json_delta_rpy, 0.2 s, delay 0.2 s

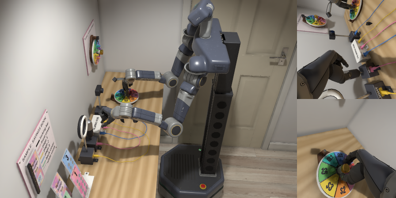R 515 -125 874, 0 0 -100, 32 -95 0, 35, tips 16 22 124, 24 72 126, 6 74 125, -10 42 56, -22 41 51. L 581 347 992, 62 16 -77, -26 97 0, 8, tips 15 -30 124, 15 -63 126, 7 -44 74, -10 -40 66, -22 -40 59. Base. Camera 242 1578 2148, 5 -79 -62, -100 -7 1

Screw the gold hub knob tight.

{"right": {"position": {"x": -0.6, "y": -0.1, "z": -0.1}, "rotation": {"roll": 0.2, "pitch": -0.2, "yaw": 22.7}, "grip": 0.39, "ring": {"ring_x": -0.5, "ring_y": 0.1, "ring_z": 4.2}, "little": {"little_x": 0.5, "little_y": -1.2, "little_z": 3.2}}, "left": {"position": {"x": -0.3, "y": -0.3, "z": 0.3}, "grip": 0.08}}
